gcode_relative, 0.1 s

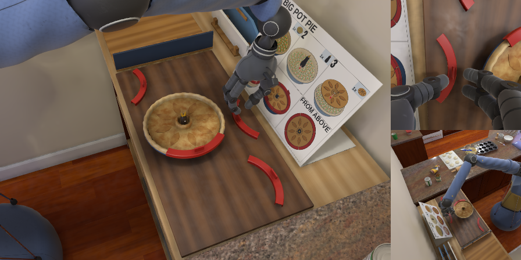R 748 -715 90, -16 11 -98, -81 55 19, 22, tips 0 -23 177, 15 21 178, -15 21 178. Base. Camera 113 -999 819, 51 36 -78, 58 -81 0

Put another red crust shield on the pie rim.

G91 G1 X0.7 Y0.7 Z-7.8 A0.0 B0.0 C0.0 S21.8
